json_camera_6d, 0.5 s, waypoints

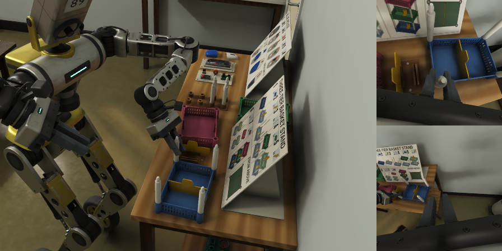R -216 40 782, 73 49 47, 10 61 -79, 15. L -29 79 1257, 49 85 20, -55 48 -68, 16. Base. Camera 920, 4 -80 -60
{"right": {"position": [-0.216, 0.040, 0.782], "rotation": [0.674, -0.624, -0.394, 0.099, 0.606, -0.789], "gripper": 0.015}, "left": {"position": [-0.029, 0.079, 1.257], "rotation": [0.672, -0.228, -0.705, -0.551, 0.481, -0.681], "gripper": 0.016}, "base": [0.000, 0.000, 0.000]}

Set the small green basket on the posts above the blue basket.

{"right": {"position": [-0.216, 0.040, 0.782], "rotation": [0.675, -0.624, -0.394, 0.099, 0.606, -0.789], "gripper": 0.015}, "left": {"position": [-0.029, 0.079, 1.257], "rotation": [0.676, -0.217, -0.704, -0.551, 0.485, -0.679], "gripper": 0.031}, "base": [0.000, 0.000, 0.000]}
